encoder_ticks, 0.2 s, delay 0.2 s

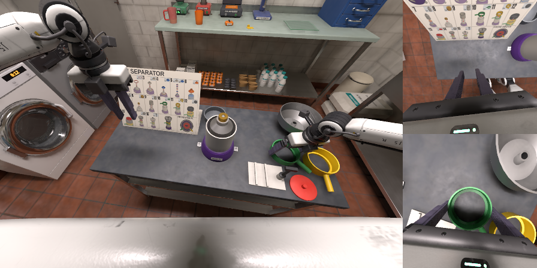R joints 82 70 -113 101 -106 53 -146, 442 -395 27, 17 1 -99, 6 -100 1, 122. L joints 94 51 -85 101 -87 97 -132, 468 256 249, 1 0 -100, -3 -100 0, 35. Torso joints 350. Base. Camera 143 0 589, 58 0 -81, 0 -100 0
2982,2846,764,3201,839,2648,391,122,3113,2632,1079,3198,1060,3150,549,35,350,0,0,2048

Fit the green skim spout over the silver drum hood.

3068,2876,770,3263,868,2735,423,115,3113,2632,1079,3198,1060,3150,549,35,350,0,0,2048
